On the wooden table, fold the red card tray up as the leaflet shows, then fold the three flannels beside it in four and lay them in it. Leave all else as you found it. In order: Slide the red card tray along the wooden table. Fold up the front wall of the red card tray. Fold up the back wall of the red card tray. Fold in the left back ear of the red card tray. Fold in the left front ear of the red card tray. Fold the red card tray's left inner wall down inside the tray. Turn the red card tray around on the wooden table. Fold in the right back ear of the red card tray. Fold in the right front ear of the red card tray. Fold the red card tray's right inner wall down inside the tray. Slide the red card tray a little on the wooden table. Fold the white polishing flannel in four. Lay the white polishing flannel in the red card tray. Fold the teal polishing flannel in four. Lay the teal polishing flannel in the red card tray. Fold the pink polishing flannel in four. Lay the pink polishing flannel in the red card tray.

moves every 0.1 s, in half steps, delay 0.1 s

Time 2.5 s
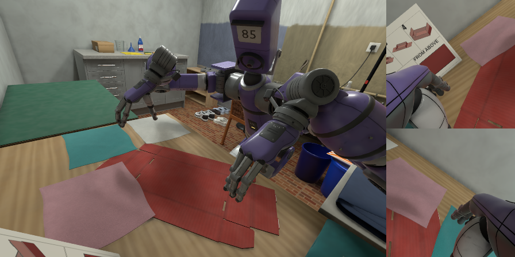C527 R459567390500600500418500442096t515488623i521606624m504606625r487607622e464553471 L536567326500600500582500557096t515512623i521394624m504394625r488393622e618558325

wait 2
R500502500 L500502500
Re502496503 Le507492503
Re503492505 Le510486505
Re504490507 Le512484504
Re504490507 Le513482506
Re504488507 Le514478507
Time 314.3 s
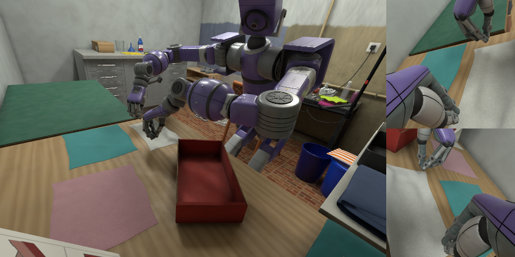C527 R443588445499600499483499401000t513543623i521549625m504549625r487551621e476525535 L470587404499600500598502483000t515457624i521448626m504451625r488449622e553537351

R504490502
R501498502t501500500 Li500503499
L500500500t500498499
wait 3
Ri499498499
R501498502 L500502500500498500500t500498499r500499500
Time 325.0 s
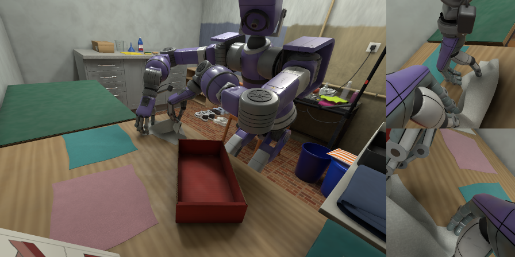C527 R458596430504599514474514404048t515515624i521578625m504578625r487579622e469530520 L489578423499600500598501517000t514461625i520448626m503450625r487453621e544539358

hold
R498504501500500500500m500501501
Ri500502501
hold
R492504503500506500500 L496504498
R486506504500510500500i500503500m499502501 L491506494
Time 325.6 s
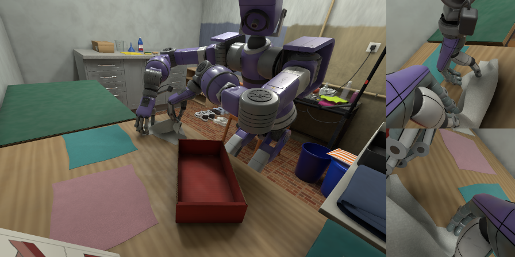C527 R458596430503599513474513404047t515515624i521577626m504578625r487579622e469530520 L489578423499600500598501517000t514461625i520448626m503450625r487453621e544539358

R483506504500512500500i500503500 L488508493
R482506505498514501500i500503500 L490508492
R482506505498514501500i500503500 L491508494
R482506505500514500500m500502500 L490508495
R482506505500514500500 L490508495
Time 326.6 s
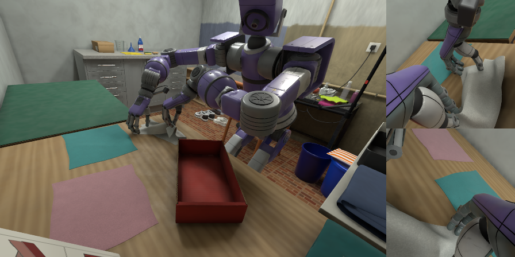C527 R450596430504600507453508412049t515515624i521579625m504579625r487579622e470531521 L484582420499600500598501517000t514461625i520448626m503450625r487453621e546540358

R498504504i500501500 L493504497
hold
L500500500
Ri499500500
Rm500501501
Ri500499501
hold
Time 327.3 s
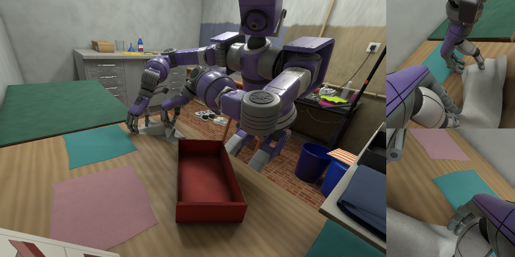C527 R449596431504600507452508413049t515515624i521579626m504579625r487579622e470531522 L483583419499600500598501517000t514461625i520448626m503450625r487453621e546540357

hold
Ri500499500
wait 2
R501510504493500504500m500501500
R502512506487500509500e511498524
R502510506490500507500i500500499
hold
R501508502m500499500
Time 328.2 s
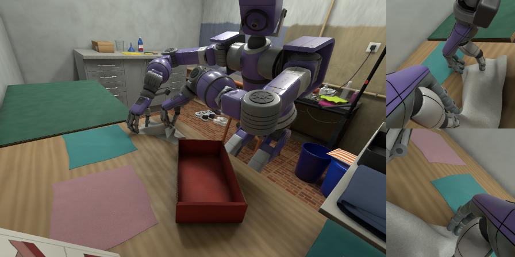C527 R449596431499600499452499412048t515515624i521578626m504579625r487579622e472530525 L483583419499600500598501517000t514461625i520448626m503450625r487453621e546539357

Ri500501500m500499500
hold
hold
R501508504t500502501i500498501m500497500r500497500
R502508506t500505500i500495500m500495500r500495500
R503508508m500495500r500495500
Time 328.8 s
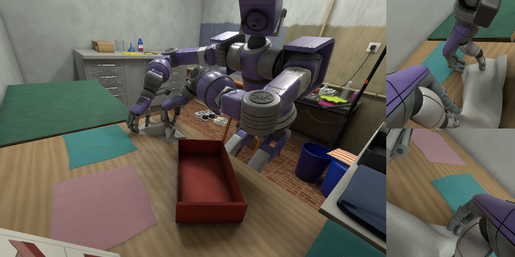C527 R449596431499600500452500412046t515516624i521578625m504577625r488578622e472530525 L483583419499600500598501517000t514461625i520448626m503450625r487453621e546540357

R503508508t500505500i500495500m500495500r500495500
R503508508i500496500m500495500r500495500
R503508508t500503500i500496500m500495500r500495500
R503508508t500503500i500495500m500495500r500495500
R503508508t500503500i500495500m500495500r500495500
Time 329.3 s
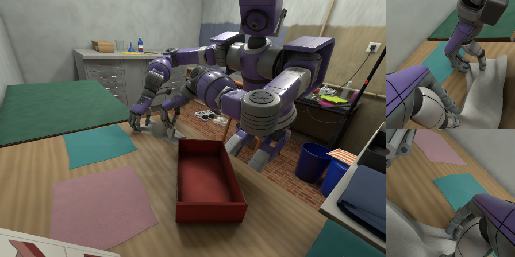C527 R450596433499600500452500412031t515523624i521570625m504569625r488569622e472530526 L483583419499600500598501517000t514461625i520448626m503450625r487453621e546540357

R503508508t500503500i500496500m500495500r500495500
R503508508i500495500m500495500r500495500
R503508508t500502501i500495500m500495500r500495500
R504508509t500502501i500495500m500495500r500495500
R504508509t500502501i500495500m500495500r500495500
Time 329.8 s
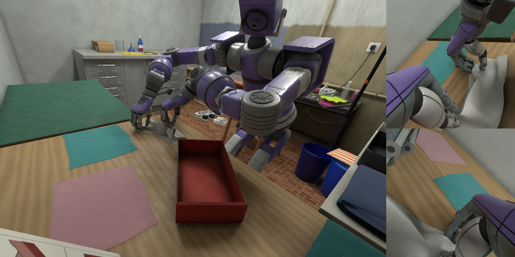C527 R451596434499600500452499412019t515529624i521563625m504562625r488562622e473530528 L483583419499600500598501517000t514461625i520448626m503450625r487453621e546540357

R503508508t500503501i500495500m500495500r500495500
R504508507t500502501i500495500m500494500r500495500
R503508508t500503501i500495500m500494500r500495500
R504508509t500504500i500494500m500494499r500495500
R504508509t500505500i500494500m500494499r500495500
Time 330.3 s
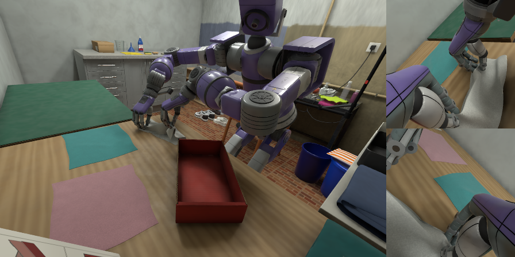C527 R452596435499600500452499412006t515535625i521557626m504555626r487555622e474530529 L483583419499600500598501517000t514461625i520448626m503450625r487453621e546540357

Rt500505500i500493499m500494499r500494500
Rt500505500i500491498m500494500r500495500
Rt500503499i500495498m500498499
R501510504t501511497i499491497m501496498
Rt502518494i498488496m501493497
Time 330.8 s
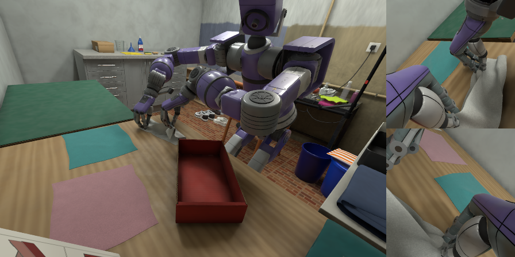C527 R452596436499600499452499412001t514536625i522552626m504551626r487548622e474529530 L483583419499600500598501517000t514461625i520448626m503450625r487453621e546540357

Rt503522492i498487495m501492496
hold
hold
Ri500487495
hold
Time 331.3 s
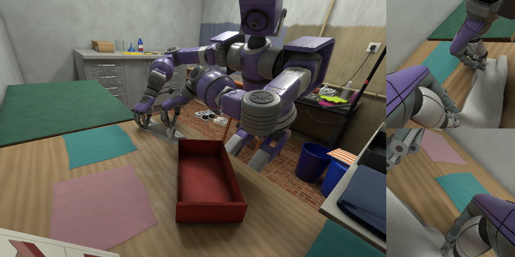C527 R452596436499600499452499412000t514537625i520551626m504551626r487547622e474529530 L483583419499600500598501517000t514461625i520448626m503450625r487453621e546540357

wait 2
R502500506
R501490509
R500482507
R502480506
R504476509
R504472514500502500500
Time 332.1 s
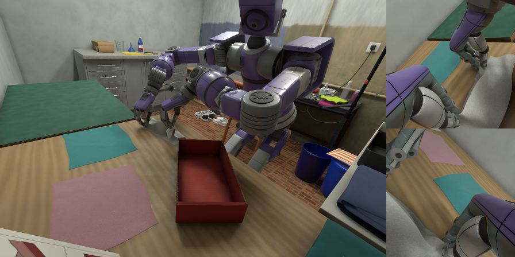C527 R453593437499600500452500412000t514537625i520550626m504551626r487547622e475528532 L483583419499600500598501517000t514461625i520448626m503450625r487453621e546540357

R504472517499504498500
R505472518499504498500
R504472517
R504474514500502500500
R504482509
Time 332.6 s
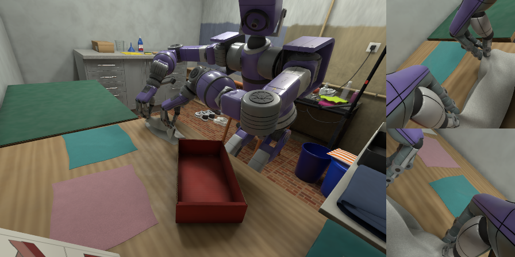C527 R454585442500600499450499414000t513538625i520550625m504551626r487547622e478525537 L483583419499600500598501517000t514461625i520448626m503450625r487453621e546539357

hold
R500500500502500499500
hold
hold
hold
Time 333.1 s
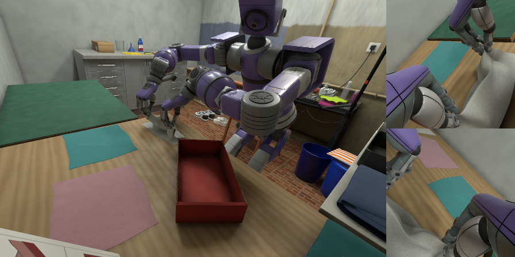C527 R454583443500600500449500414000t512538625i521549625m504551626r487547622e479524538 L483583419499600500598501517000t514461625i520448626m503450625r487453621e546539357

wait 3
R505506508500506500500 L502504503500496500500
R511510517500512500500 L506506506500494500500
R516512521500514500500 L507506507500492500500
R516510521500514500500 L507506507500492500500
R515510519500514500500 L507508507500494500500
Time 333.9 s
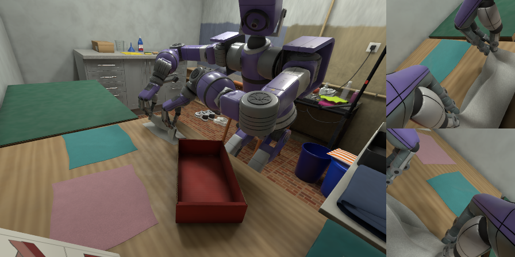C527 R456585446500600500443500418000t512538625i521549625m504551626r487547622e480524540 L484584420499600500598501522000t514461625i520448626m503450625r487453621e545541358

R514510517500514500500 L507508507500494500500
R513510520500514500500 L507508507500492500500
R516510521500512500500 L507508507500492500500
R515510519500512500500 L507508507499492498500
R514510517500514500500 L507506507499494498500
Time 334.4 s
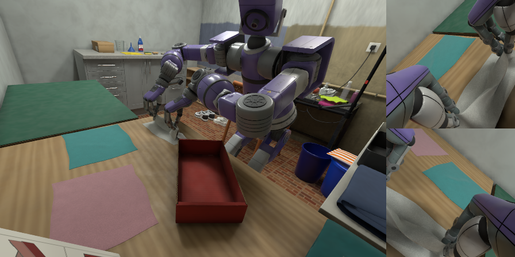C527 R460587451500600499433499426000t512538625i521549625m504551626r487547622e483523544 L486586422499600500596501528000t514461625i520448626m503450625r487453621e544543361

R508506512 L503504505498496501500
hold
L500500500500500500500
hold
R500500500502500499500
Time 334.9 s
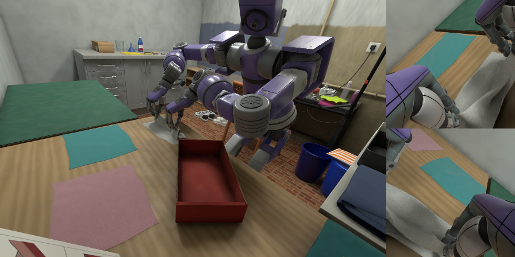C527 R462589454500600499428499430000t512538625i521549625m504551626r487547622e485523545 L487587423499600500595501531000t514461625i520448626m503450625r487453621e543544362

R504492502507500493500 L503494505501500494500
R506484506513500487500 L508488509503502491500
R507480507516500485500 L510484512504502488500
R507480507518500484500 L512484514504502488500
R506480506517500482500 L510484512504502488500
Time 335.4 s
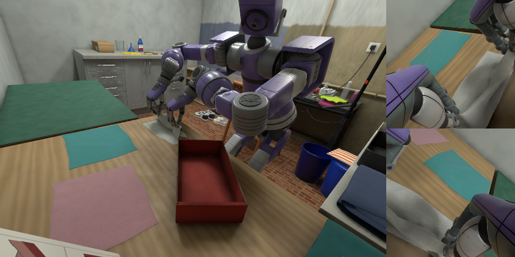C527 R464586456509599509429513431000t512538625i521549625m504551626r487547622e483523543 L489584425507600502595493530000t514461625i520448626m503450625r487453621e542543363

R509480506515500483500 L512486514504502488500
R511486510 L515490516
R513494513503500498500 L519496519501500497500
R515498516 L521498522e491496508
R515500516 L521500522e487484506
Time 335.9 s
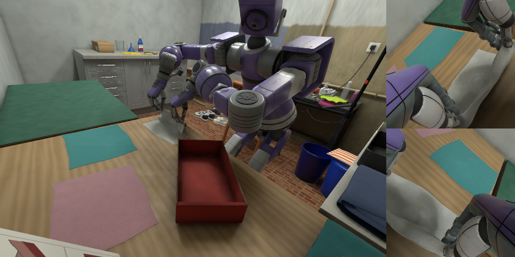C527 R467582459518597518431526433000t512538624i521549625m504551626r487547622e481522542 L493582430513599504595486529000t514461625i520448626m503450625r487453621e539543365

R516500513 L521500522e486476504
R513498513 L519498519e488484508
R508498509 L512498511
hold
L500500500
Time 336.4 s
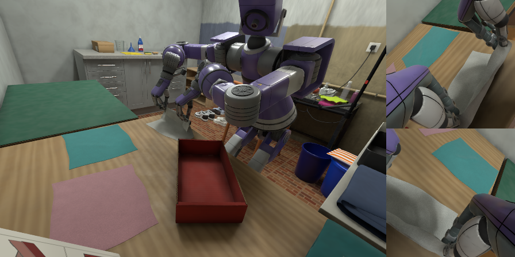C527 R470582462518597518431526433000t512538624i521549625m504551626r487547622e485521545 L498581434513599504595486529000t514461625i520448626m503450625r487453621e536539367

hold
hold
R498506497497498502500 L500506500499498503500
R496512493493498507500 L502512499499496506500
R494514494491498508500 L502514499499498506500
R494514494491496508500 L499514498499498506500
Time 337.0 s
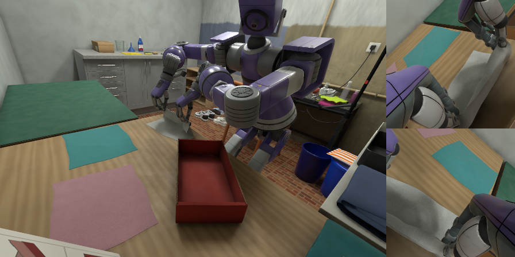C527 R469583461515598515431521431000t512538624i521549625m504551626r487547622e485521546 L498583434511599504595489531000t514461625i520448626m503450625r487453621e537540367

R494512494492496510500 L499512498497496507500
R496512493491498508500 L499514498497496507500
R495514492491498508500 L498514497499498506500
R492516491491498508500 L495514492499498506500
R491516489491496508500 L492514488497496507500
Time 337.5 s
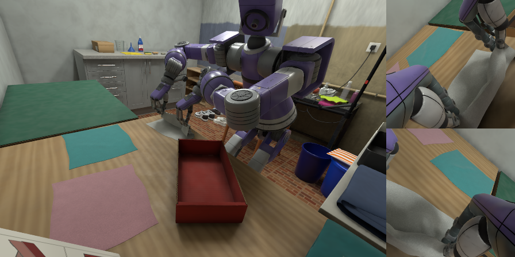C527 R467587459507600507431510428000t512538624i521549625m504551626r487547622e487521547 L497587433505600502594495533000t514461625i520448626m503450625r487453621e538542367

R491514489491496508500 L493516490497496507500
R492516488491498508500 L493516490497496507500
R492514488493498507500 L493514490
R495508492 L496508493499498503500
R499502498498498501500 L499504498
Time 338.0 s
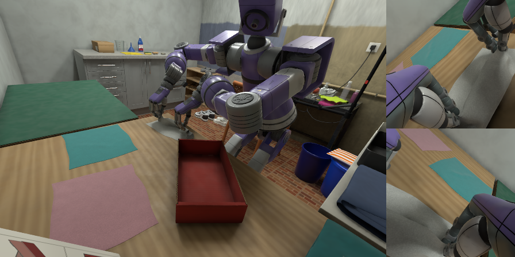C527 R465591455500600500433500426000t512538624i521549625m504551626r487547622e486523547 L495591430500600500593500536000t514461625i520448626m503450625r487453621e539544366

hold
hold
R498494501496502505500 L500492500497502507500
R497488499491502508500 L502486499496502512500
R500484500488500510500 L502484499494502513500e496488498
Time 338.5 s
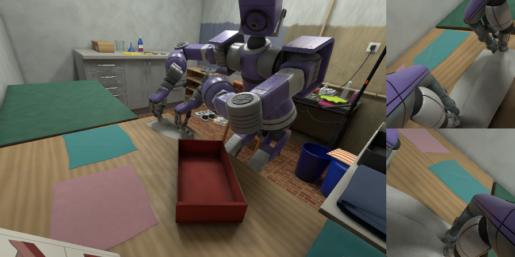C527 R464590455497600498433497426000t512538624i521549625m504551626r487547622e487522547 L495590430496600499593504536000t514461625i520448626m503450625r487453621e539544366

R500484500488500510500 L502486499494500513500e494486502
R498486501489500509500 L500486500494500513500
R500488500489500509500 L499486498494502513500
R495490496489500509500 L499488496494502513500
R493490493489500509500 L497490492495502515500
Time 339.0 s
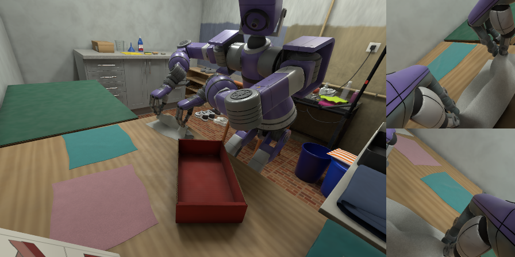C527 R464586455487598486434481427000t512538624i521549625m504551626r487547622e491520551 L494585429482598493592519534000t514461625i520448626m503450625r487453621e538541366

R492492491488500510500 L495492489495502515500
R492492491488500510500 L495492489494502513500
R492492491489500509500 L495492492494500513500
R493492493489500509500 L495492492496500512500
R497496495 L497496495498502508500
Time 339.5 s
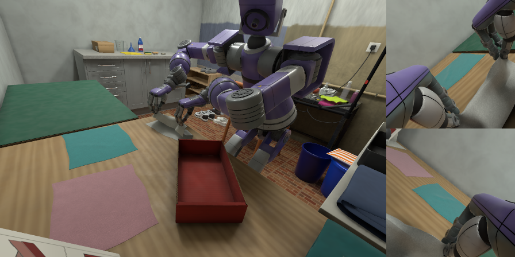C527 R461584452479595476437468429000t512538624i521549625m504551626r487547622e492520552 L493583427470595489589532532000t514461625i520448626m503450625r487453621e539540365

R499498498
hold
hold
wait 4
R500506500 L500506500
R500512500 L503512501
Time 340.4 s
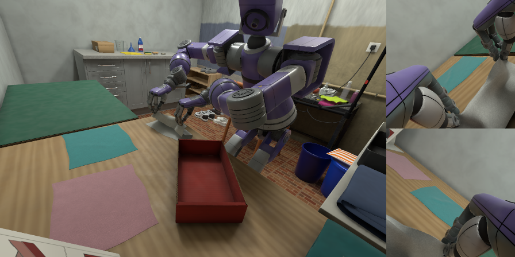C527 R461583452477594475437466430000t512538624i521549625m504551626r487547622e492520552 L492583426468594489589534531000t514461625i520448626m503450625r487453621e539540364

R500514500 L503514501
R500514500 L500514500e498502504
R500514500 L500514500
R500514500 L501512502
R504514502502500499500 L504512502501498497500
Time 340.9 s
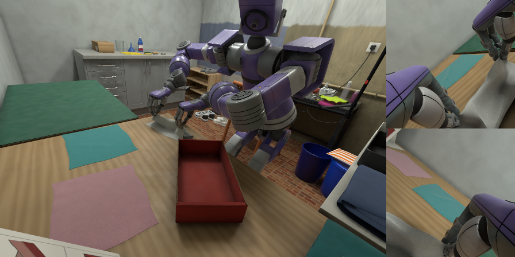C527 R461587452477594475437466430000t512538624i521549625m504551626r487547622e491521551 L493587427468594489589534531000t514461625i520448626m503450625r487453621e539542365

R505514504503500498500 L506514506501500494500
R504512507505500497500 L505514508501500494500
R504512507505500497500 L505514508501500494500
R504512507504500495500 L505512508503500493500
R504514507504500495500 L505512508503500493500
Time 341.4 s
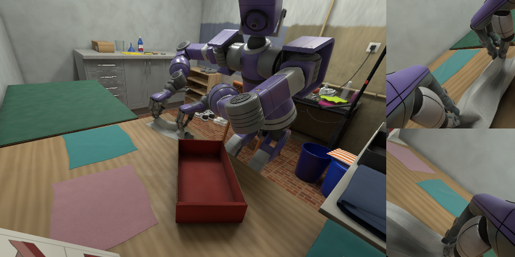C527 R462591453480595478436470429000t512538624i521549625m504551626r487547622e490522551 L494591428472596490590530531000t514461625i520448626m503450625r487453621e539544366

R503510505507500496500 L504510507503500493500
R502508503509500492500 L503508505503500491500
R501508502509500492500 L502508503504500488500
R501508502509500492500 L502508506504500488500e498496501
R502508503509500492500 L502508506504500488500e497496502
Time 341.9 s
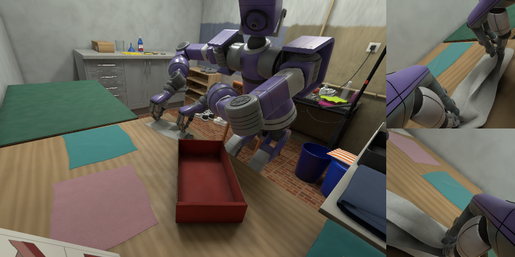C527 R463594454486598485435479427000t512538624i521549625m504551626r487547622e490522550 L496593430481598493592520532000t514461625i520448626m503450625r487453621e540546367

R502506503509500492500 L503506505505500490500
R501504502 L501504502503500493500
L500502500
hold
hold
hold
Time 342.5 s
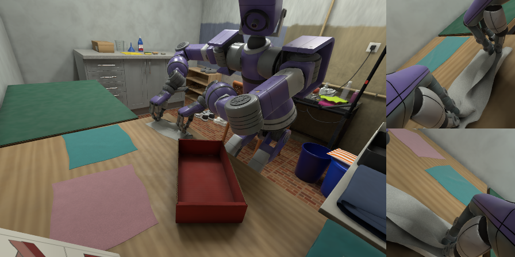C527 R464595455491599489434486426000t512538624i521549625m504551626r487547622e488523549 L496594431487599496593514533000t514461625i520448626m503450625r487453621e539545367

R499488498503500498500 L498488497501500497500
R498476497505500497500 L495476496501500494500
R498472497504500495500 L495472496501500494500
R498470497504500495500 L496470498501500494500
R498470497505500497500 L498470497501500494500
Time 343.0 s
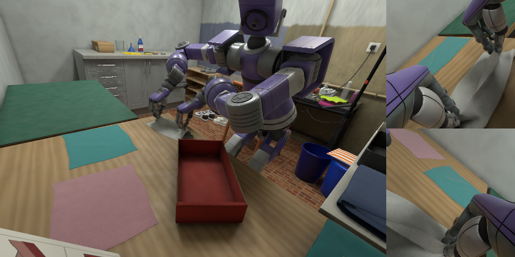C527 R463590455493599492433490426000t512538624i521549625m504551626r487547622e488522549 L495589430490599496594510533000t514461625i520448626m503450625r487453621e539543366

R497470495505498497500 L497472495502500496500e496478493
R497470495 L494470494502500496500
R495468496502500496500 L494466494502500496500
R495466496 L494466494502500496500
R496466493503500498500 L496468493499500496500
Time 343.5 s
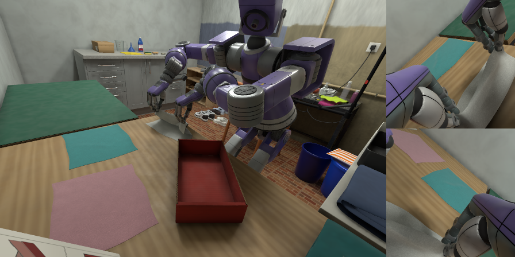C527 R463581454497600496434495425000t512538624i521549625m504551626r487547622e488521548 L494581429494600499594506533000t514461625i520448626m503450625r487453621e538538364

R496466493503500498500 L494466494499500496500
R497466495503500498500 L494464494e497474495
R497466495503500498500 L494464494502500496500e496460493
R496466493503500498500 L494466494e496452491
R494466494502500496500 L494466494501500497500e497458492
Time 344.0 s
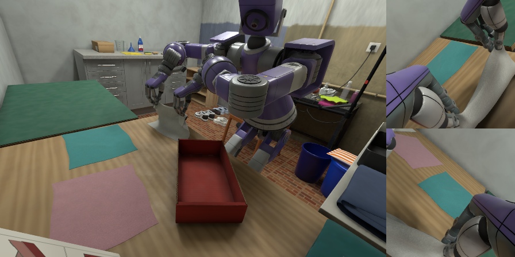C527 R462572452499600499433498425000t512538624i521549625m504551626r487547622e486520547 L493571428498600499594502533000t514461625i520448626m503450625r487453621e537531363

R495468496 L496468493501500497500e498460497
R498480497502500499500e495492496 L497480495e499472496
L499494498
hold
hold
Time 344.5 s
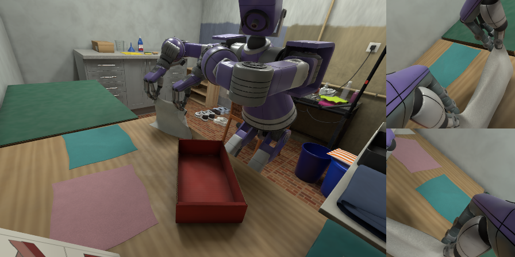C527 R461566451500600500433500425000t512538624i521549625m504551626r487547622e485518545 L492566427499600500594501533000t514461625i520448626m503450625r487453621e537523362

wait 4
R499500498 L501500497 B499499500
R500500493 L500500493 B498498500
R501500490 L500500488 B497496500
R500500486 L500500486 B496493500
R500500481 L501500483 B495491500
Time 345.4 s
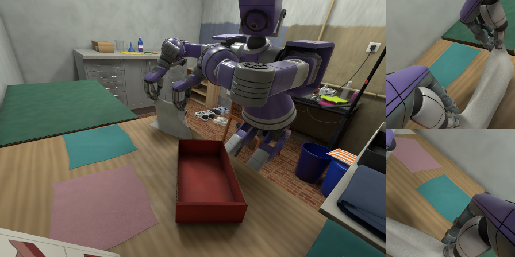C527 R461566451500600500433500425000t512538624i521549625m504551626r487547622e483518545 L492566426499600500594501533000t514461625i520448626m503450625r487453621e538523362

R500500478 L500500478 B494490500
R502500475 L501500473 B493489500
R503500472 L503500472 B492489500
R502500470 L502500470 B491488500
R500498471 L500500471 B492487500
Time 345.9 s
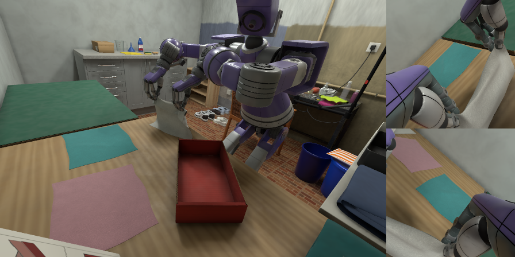C527 R461566451500600500433500425000t512538624i521549625m504551626r487547622e478520546 L492566426500600500594501533000t514461625i520448626m503450625r487453621e543523363

R502500470 L502500470 B492487500
R500500471 L500500471 B492488500
R500500471 L501500473 B492489500
R502498475 L502498475 B493489500
R502500477 L502500477 B494490500
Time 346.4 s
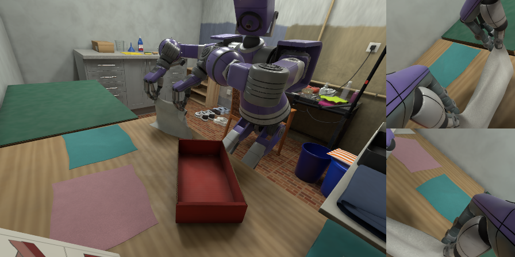C527 R461566451500600500433500425000t512538624i521549625m504551626r487547622e472521546 L492566427499600500594501533000t514461625i520448626m503450625r487453621e549523366

R500500481 L501500483e515494490 B495492500
R500502486 L500500486e512492492 B497494500
R501500490 L500500488 B498496500
R499500496
hold
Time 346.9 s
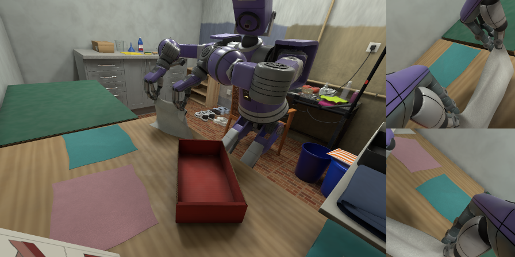C527 R461566452500600500433500425000t512538624i521549625m504551626r487547622e470522546 L492566427500600500594501533000t514461625i520448626m503450625r487453621e552523368

L502500499
hold
hold
hold
R508512509 L508512509
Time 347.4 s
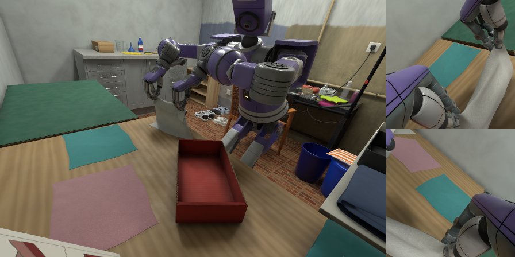C527 R461566451500600500433500425000t512538624i521549625m504551626r487547622e470522545 L492566426499600500594501533000t514461625i520448626m503450625r487453621e552523368

R516524518 L516524518
R519528521 L517528522
R519528521 L517528522
R519528521 L519528521
R519528521 L518528520
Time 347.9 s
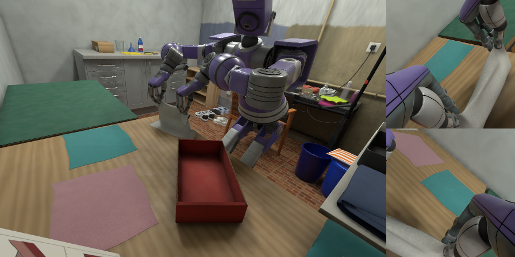C527 R465573456500600500433500425000t512538624i521549625m504551626r487547622e472523550 L496572432499600500594501533000t514461625i520448626m503450625r487453621e551527370

R519528521 L519528521
R517528522 L519528521
R519528521 L516528521
R516526521 L515526519e490514511
R510516512 L510516512e493506507
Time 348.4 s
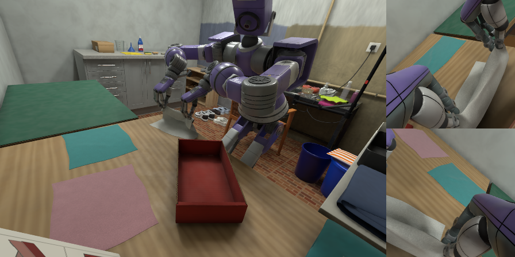C527 R470580462500600500433500425000t512538624i521549625m504551626r487547622e476525555 L501580437499600500594501533000t514461625i520448626m503450625r487453621e548533373

L505506504
hold
hold
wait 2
R486478493500502500500 L485480491
R472458487 L470458484502502499500
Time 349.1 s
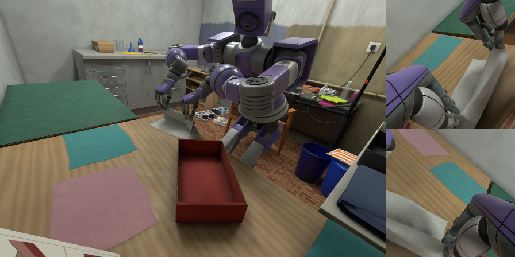C527 R471581463500600500433500426000t512538624i521549625m504551626r487547622e477525557 L502581438500600500594500533000t514461625i520448626m503450625r487453621e548534374

R470452486500502500500 L466452481
R471452485 L465452480500502500500
R470452486500502500500 L465452482498504501500e499462496
R470452486 L465452482e498462497
R470452486500502500500 L464450481500502500500e501466494
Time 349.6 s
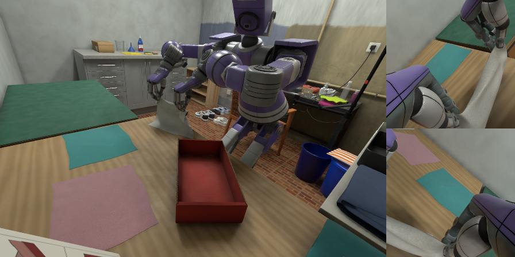C527 R462568459500600500432500427000t512538624i521549625m504551626r487547622e474522554 L492568433500600500595500531000t514461625i520448626m503450625r487453621e548525371

R470454484500504500500 L467454479500502500500
R467458479 L465458475500504500500
R465468475501504502500e483486470 L463468472
R464472474501506502500 L463472469500504500500
R464470471 L463470469501504502500
